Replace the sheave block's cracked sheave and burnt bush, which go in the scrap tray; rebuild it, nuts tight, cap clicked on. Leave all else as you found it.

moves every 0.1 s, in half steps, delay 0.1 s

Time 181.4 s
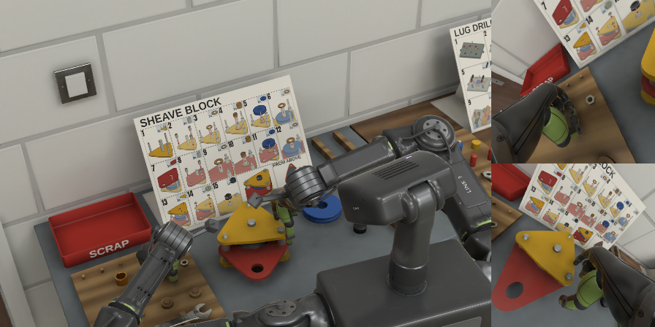C536 R504764553500600500471500596047t515504624i515589624m506543574r490540566l478539559e582714559 L435787538500600500557500418004t518467606i518440608m507455562r490457556l478458551e424745446

hold
hold
Rt500503496i500494492 Lt500498499i501504498
Rt501510489i501488484 L502500499t500499500i500501500
Rt500511484i501489485 L504502499t500502500i500498500
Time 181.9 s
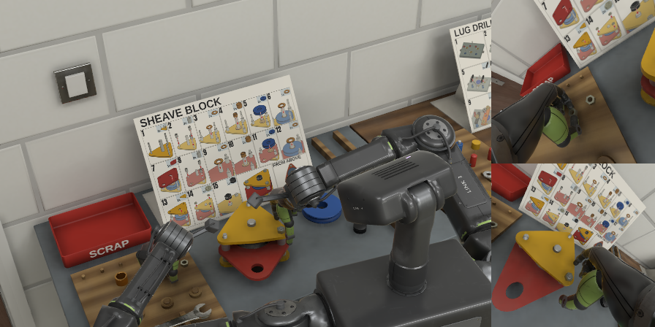C536 R504764553500600500471500596045t515505623i515587622m506543574r490540566l478539559e582714559 L435787538500600500557500418004t518467606i518440608m507455562r490457556l478458551e424745445

Rt500510487i501491492 Lt500504500i500496500
Rt500509493i501491498 Lt500507500i499491500m500501502r500501501l500501501
Rt501509498i501489500 Lt498520504i497477503m500501505r500501502
Rt502510499i501495500 Lt498525513i496464515m500501506r500502506l501502505
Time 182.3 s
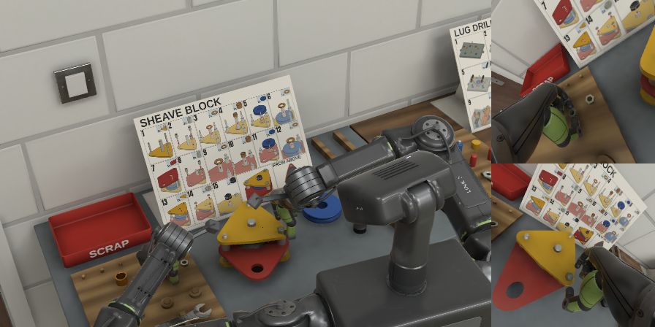C536 R504765552500600500471500596024t516519607i516573608m506543574r490540566l478539559e582714559 L436787538500600500557500418010t518471606i518437607m507455563r490457556l478458551e424745445

Rt501504499i500499499 Lt495533516i498468515m500500506r500501504l501501504
Rt500503498i501494497m500500498r500500498l501500499 Lt497527513i500479512m500500506r500503504l501501506
Rt500499500i500498500m499500500r499500500l501500500 Li501487504m500500505r500501505
Rt500501500r500500501 Lt499522501i500506501l500501504
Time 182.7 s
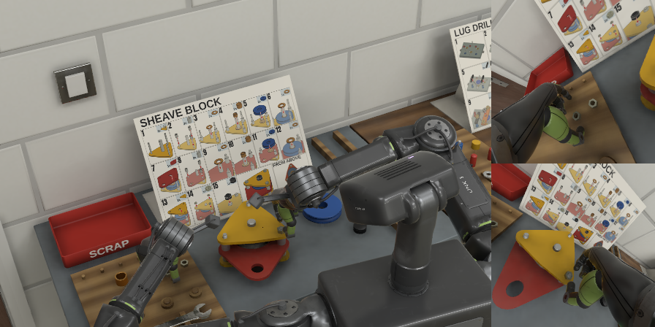C536 R504764552500600500471500596013t517527606i517566607m506543574r490540566l478539559e582714559 L436783539499600503557503418043t516487622i515401623m507456570r490459561l478460556e424745446

Rt500503499i500497499m500501500r500500501 Lt498523498i499510500r500499503l500500502
Rt500502500i500501500m500500501 Lt498524497m500500501
Lt498525496i500504500r500500501
Rm500500501 Lt497526495
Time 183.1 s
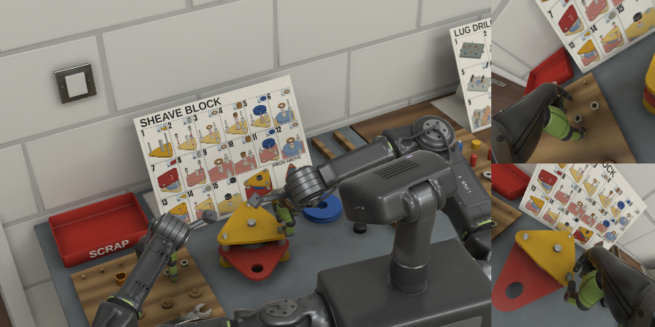C536 R504765553500600500471500596009t517529606i518564607m506543574r490540566l479539559e582714559 L435782539501600501557500418040t517488626i515410624m507456574r490460566l478461560e424745447

Lt497528495
L507530488499502502500t497529495
L507510488t499528495
L507482488501508498500
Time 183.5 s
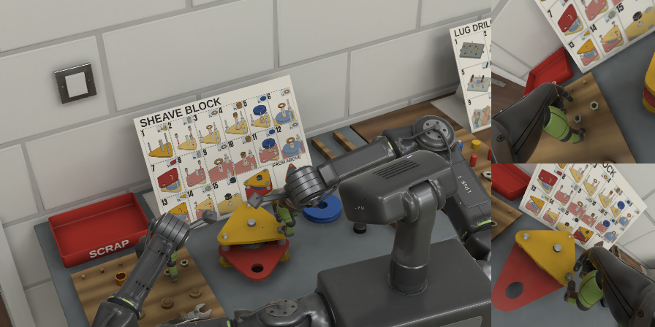C536 R504765553500600500471500596010t517529606i518565607m506543575r490540566l479539559e582714559 L435783539502600500557499418041t516489624i515411624m507456574r490460566l478461560e424745447

L501440491505518488500t500499499
L502404499507524481500t500485503i500502500
L512394507508528477500t500484503
L529406514509530474500t501489501
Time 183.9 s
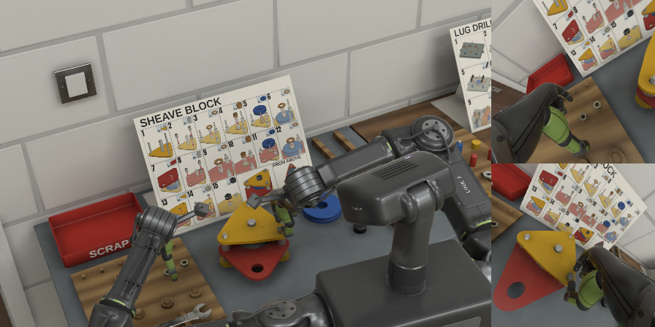C536 R503765552500600500471500596010t517529606i518565607m506543575r490540566l479539559e582714559 L435772537510600501548496412058t515507622i515411624m507456574r490460566l478461560e424743444

L554434527507530475500
L574462538507528475500t500498500
L586484543507528475500
R502492499 L591496543507528475500t499500500
